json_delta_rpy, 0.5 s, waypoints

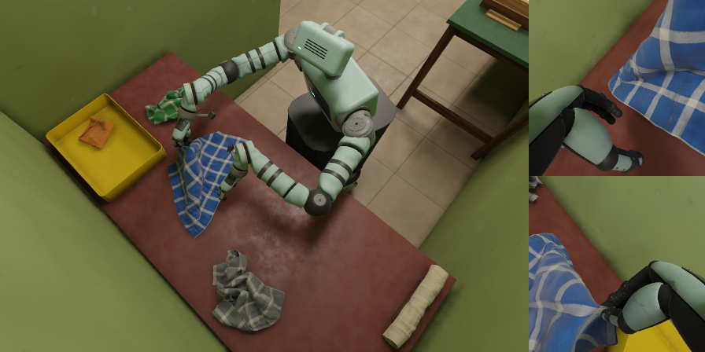R 708 -26 173, 15 9 -98, 85 50 17, 0, tips 13 32 104, 18 39 105, 4 36 103. L 620 170 73, 1 0 -100, -91 -42 -1, 50, tips 13 -8 104, 18 -71 105, 3 -71 105. Base. Camera 697 606 1178, -19 -36 -91, -90 44 1

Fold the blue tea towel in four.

{"right": {"position": {"x": 0.4, "y": -0.2, "z": -0.1}, "rotation": {"roll": 0.0, "pitch": 0.0, "yaw": 0.1}, "thumb": {"thumb_x": 4.8, "thumb_y": 32.3, "thumb_z": -19.6}, "index": {"index_x": -4.7, "index_y": -23.8, "index_z": -15.4}, "middle": {"middle_x": 1.0, "middle_y": -9.1, "middle_z": -5.8}}, "left": {"position": {"x": -5.1, "y": -8.4, "z": -2.5}, "rotation": {"roll": 0.0, "pitch": 0.5, "yaw": 1.6}, "grip": 0.64, "thumb": {"thumb_x": 0.0, "thumb_y": 1.6, "thumb_z": 0.0}, "index": {"index_x": 0.0, "index_y": -1.6, "index_z": 0.0}, "middle": {"middle_x": 0.0, "middle_y": -1.6, "middle_z": 0.0}}, "base": {"forward": 0.1, "left": -0.1, "turn_left": 0.0}}
